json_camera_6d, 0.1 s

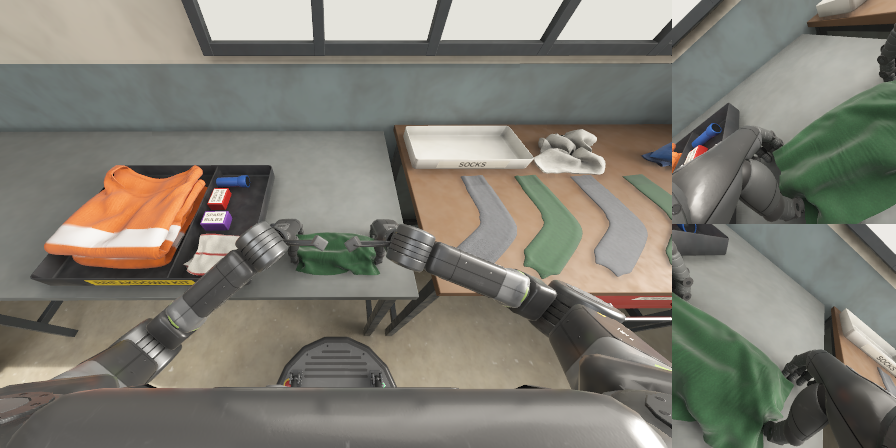R 111 66 625, -5 56 82, 0 -83 56, 65, tips 15 6 124, 21 85 126, 4 86 125, -13 88 122, -28 87 109. L -108 64 626, 6 56 82, 0 82 -57, 65, tips 15 -5 124, 21 -85 125, 4 -86 125, -12 -86 121, -27 -87 109. Base. Head 0 52. Camera 562, 0 -58 -82
{"right": {"position": [0.111, 0.066, 0.625], "rotation": [-0.999, -0.029, -0.037, 0.003, -0.826, 0.564], "gripper": 0.065, "thumb": [0.015, 0.006, 0.124], "index": [0.021, 0.085, 0.126], "middle": [0.004, 0.086, 0.125], "ring": [-0.013, 0.088, 0.122], "little": [-0.028, 0.087, 0.109]}, "left": {"position": [-0.108, 0.064, 0.626], "rotation": [0.998, -0.034, -0.046, 0.002, 0.825, -0.566], "gripper": 0.065, "thumb": [0.015, -0.005, 0.124], "index": [0.021, -0.085, 0.125], "middle": [0.004, -0.086, 0.125], "ring": [-0.012, -0.086, 0.121], "little": [-0.027, -0.087, 0.109]}, "base": [0.000, 0.000, 0.000], "head": [0.002, 0.908]}

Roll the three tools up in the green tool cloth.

{"right": {"position": [0.111, 0.066, 0.627], "rotation": [-0.999, -0.028, -0.035, 0.004, -0.826, 0.563], "gripper": 0.016, "thumb": [0.018, 0.047, 0.116], "index": [0.021, 0.066, 0.123], "middle": [0.004, 0.076, 0.124], "ring": [-0.013, 0.081, 0.122], "little": [-0.028, 0.083, 0.109]}, "left": {"position": [-0.108, 0.065, 0.628], "rotation": [0.998, -0.035, -0.046, 0.002, 0.824, -0.567], "gripper": 0.017, "thumb": [0.018, -0.046, 0.116], "index": [0.021, -0.062, 0.122], "middle": [0.004, -0.077, 0.124], "ring": [-0.012, -0.080, 0.121], "little": [-0.027, -0.082, 0.109]}, "base": [0.000, 0.000, 0.000], "head": [0.001, 0.908]}
